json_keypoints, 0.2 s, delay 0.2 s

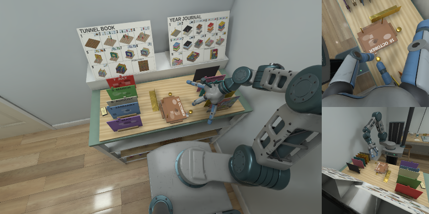R 366 -112 145, 18 49 -85, 40 -83 -40, 16, tips 0 -18 158, 124 0 138, 0 18 158, -124 0 138. Base. Head -10 58. Camera 8 151 740, 52 -9 -85, -17 -99 0
{"arm": {"points": [344.3, -171.7, 246.6, 358.8, -97.3, 151.8, 373.4, -127.3, 137.5], "thumb": [0.0, -17.8, 157.5], "index": [123.8, 0.0, 138.4], "middle": [0.0, 17.5, 157.7], "ring": [-123.9, 0.0, 137.9]}, "base": [0.0, 0.0, 0.000], "head": [-0.173, 1.014]}

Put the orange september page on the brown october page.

{"arm": {"points": [376.0, -197.2, 288.2, 373.0, -150.0, 176.5, 398.2, -175.8, 170.8], "thumb": [0.0, -18.3, 157.5], "index": [123.9, 0.0, 138.6], "middle": [0.0, 17.4, 157.7], "ring": [-123.3, 0.0, 138.7]}}
